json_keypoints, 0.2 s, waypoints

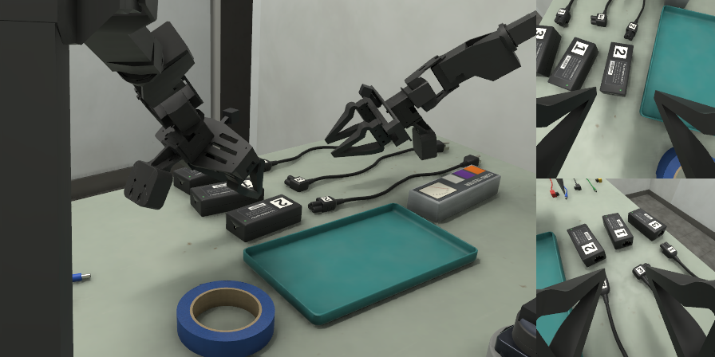R 446 -118 94, 42 67 -61, 88 -47 8, 46. L 398 106 99, 11 -58 -81, -99 -16 -1, 66. Camera -209 510 450, 72 -55 -42, -59 -81 4
{"right": {"points": [395.7, -198.8, 167.1, 417.0, -102.6, 91.1, 474.9, -133.9, 96.4]}, "left": {"points": [385.8, 175.6, 196.0, 356.0, 98.6, 98.8, 440.9, 112.7, 99.8]}}

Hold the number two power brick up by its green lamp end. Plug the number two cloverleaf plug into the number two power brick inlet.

{"right": {"points": [395.5, -189.1, 154.1, 396.5, -95.2, 72.3, 458.8, -116.8, 74.9]}, "left": {"points": [402.9, 170.6, 177.3, 367.9, 94.0, 81.6, 453.4, 103.0, 81.8]}}
